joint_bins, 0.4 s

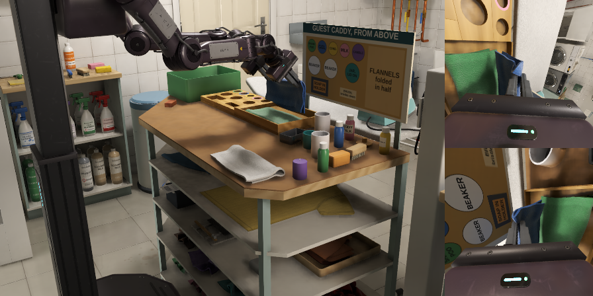R joints 33 -4 -21 58 13 -49 -79, 741 -90 160, 69 -1 -73, -73 1 -69, 5. L joints 35 -2 -25 57 8 -49 -72, 743 84 158, 69 -1 -73, 73 0 69, 6. Torso joints 929. Base. Camera -287 -1435 528, 44 83 -34, 88 -48 -4

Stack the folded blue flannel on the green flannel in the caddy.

137 125 129 101 125 149 133 0 137 124 127 100 127 148 131 11 128 128 128 128
